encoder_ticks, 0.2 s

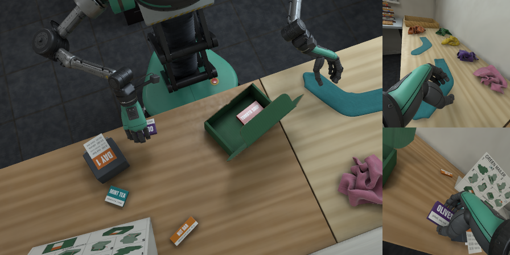R joints 30 66 -23 126 46 -78 47, 481 -276 928, 0 1 -100, 100 -8 0, 50, tips 15 12 124, 21 77 125, 4 76 125, -13 76 122, -28 73 109. L joints 18 51 -11 121 5 -87 123, 548 381 950, 70 -10 -71, -13 -99 1, 36, tips 15 -21 124, 21 -72 125, 4 -72 125, -12 -73 121, -27 -75 109. Torso joints 243. Base. Camera 992 -212 2180, -34 7 -94, 33 94 -5
2388,2797,1787,3478,2569,1162,2586,50,15,12,124,21,77,125,4,76,125,-13,76,122,-28,73,109,2249,2629,1921,3422,2110,1058,3443,36,15,-21,124,21,-72,125,4,-72,125,-12,-73,121,-27,-75,109,243,0,0,2048

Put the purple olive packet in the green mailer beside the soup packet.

2499,2667,1702,3454,2520,1082,2555,35,15,23,123,21,70,124,4,71,124,-12,76,122,-28,73,109,2248,2629,1922,3423,2111,1058,3443,37,15,-21,124,21,-73,125,4,-72,125,-12,-74,121,-28,-75,110,243,0,0,2048
